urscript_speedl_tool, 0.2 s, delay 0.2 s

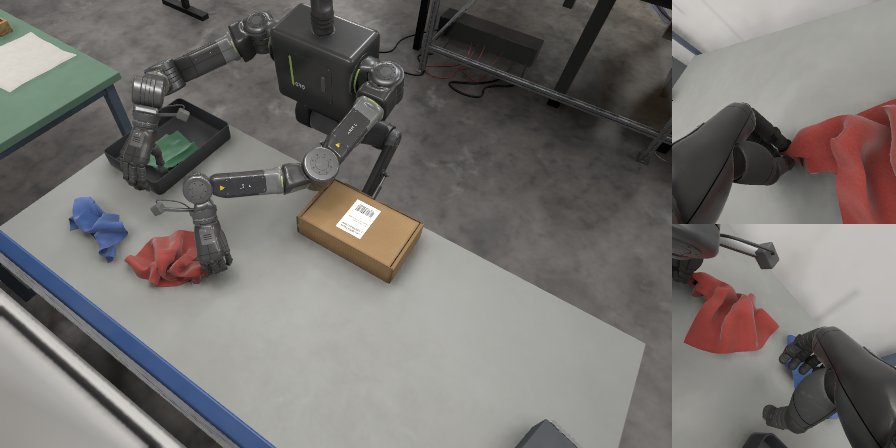R -461 901 808, 0 100 -2, -32 -2 -95, 55, tips 15 12 124, 21 82 126, 4 82 125, -13 82 122, -27 84 109. L -293 1017 600, 0 100 -3, -28 3 96, 0, tips 14 -44 124, 23 -51 126, 3 -43 124, -13 -47 122, -28 -49 110. Base. Camera 1883, 2 80 59, 100 -3 0

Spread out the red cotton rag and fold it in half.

speedl(in_tool([0.000, 0.000, 0.000, 0.00, 0.00, 0.00]), a=5) # right
rq_move(109) # right
set_thumb([0.000, 0.000, 0.000]) # right
set_index([0.000, 0.000, 0.000]) # right
set_middle([0.000, 0.000, 0.000]) # right
set_ring([0.000, 0.000, 0.000]) # right
set_little([0.000, 0.000, 0.000]) # right
speedl(in_tool([-0.005, -0.004, -0.015, 0.01, 0.00, 0.02]), a=5) # left
rq_move(255) # left
set_thumb([0.000, 0.000, 0.000]) # left
set_index([0.000, 0.000, 0.000]) # left
set_middle([0.000, 0.000, 0.000]) # left
set_ring([0.000, 0.000, 0.000]) # left
set_little([0.000, 0.000, 0.000]) # left
set_base([0.000, 0.000, 0.00])
